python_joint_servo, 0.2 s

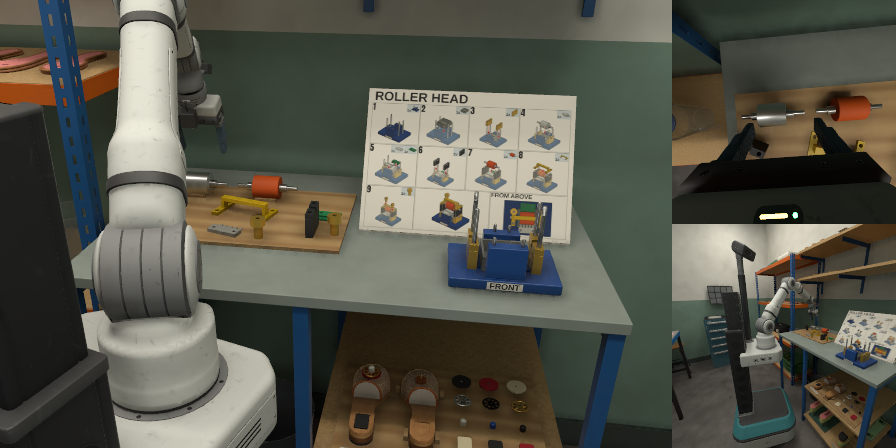R joints -33 36 83 -8 42 21, 643 352 131, 33 10 -94, 29 -96 0, 84. Torso joints 417. Base. Camera -446 -480 547, 83 38 -41, 42 -91 1
arm.servo_j([-0.574, 0.629, 1.450, -0.143, 0.734, 0.373])
arm.gripper.move(0.084)
torso.move(0.417)
base.move(0.000, 0.000, 0.000)

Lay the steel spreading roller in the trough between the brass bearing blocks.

arm.servo_j([-0.606, 0.690, 1.395, -0.156, 0.727, 0.413])
